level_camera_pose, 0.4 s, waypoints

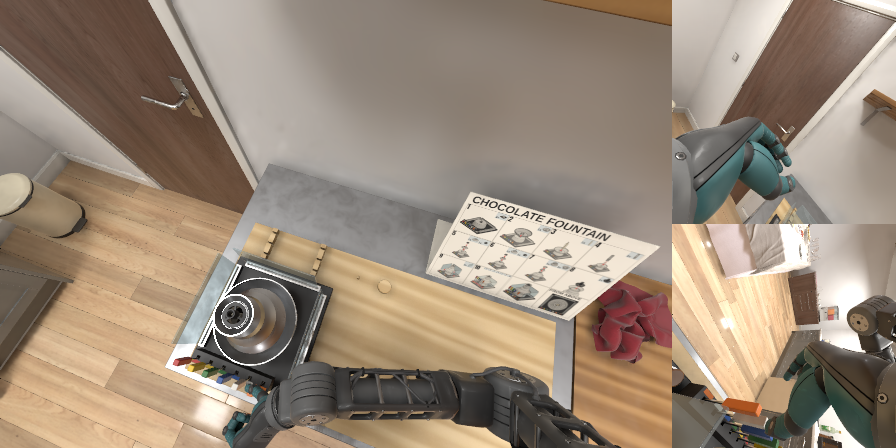R -189 665 -133, -66 71 25, -33 2 -94, 40, tips 15 9 125, 15 84 125, 6 44 74, -10 40 66. L -490 403 -59, 77 34 53, 57 0 -82, 14, tips 15 -32 124, 21 -61 125, 4 -61 125, -13 -61 122. Base. Head 0 68. Camera 870, 0 93 37, 100 0 0
R453666217434571525467502406040t500500500i500500500m500500500r500500500 L377601235577534553557500418014t500500500i500500500m500500500r500500500 B500500500 E500500

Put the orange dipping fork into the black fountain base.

R446662199434571525467501406040m500499500
